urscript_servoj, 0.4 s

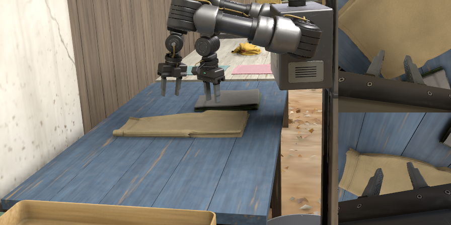R joints 110 9 -112 99 -70 7 57, 545 -82 111, 17 -2 -99, -84 -53 -13, 52. L joints 107 6 -100 124 -70 10 70, 367 31 109, -5 -6 -100, 66 -75 1, 42. Torso joints 641. Base. Camera 296 1840 580, 13 -95 -27, -99 -11 -7
servoj([1.9143, 0.1540, -1.9542, 1.7200, -1.2179, 0.1191, 0.9918]) # right
rq_move(135) # right
servoj([1.8612, 0.1111, -1.7418, 2.1630, -1.2196, 0.1768, 1.2144]) # left
rq_move(157) # left
set_torso([0.641])
set_base([0.000, 0.000, 0.0000])

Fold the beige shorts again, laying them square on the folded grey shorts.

servoj([1.9469, 0.1712, -1.9351, 1.8542, -1.2076, 0.1773, 1.3888]) # right
servoj([1.9209, 0.2307, -1.8325, 2.1283, -1.1949, 0.2116, 1.3195]) # left
rq_move(146) # left
set_base([0.000, 0.000, 0.0001])
